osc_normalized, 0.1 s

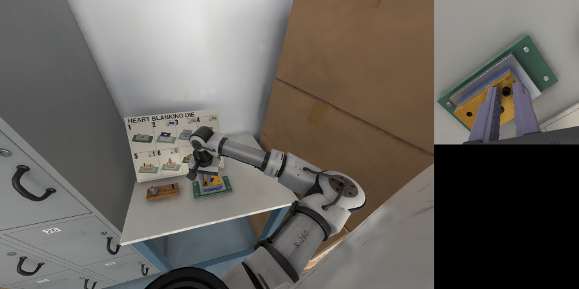R 602 -173 70, 2 0 -100, 62 79 1, 16. Base. Camera 246 -40 570, 69 -36 -63, -47 -89 0

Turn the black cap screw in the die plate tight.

[0.000, 0.000, 0.000, -0.005, 0.002, 0.325, 0.72, 0.000, 0.000, 0.000]
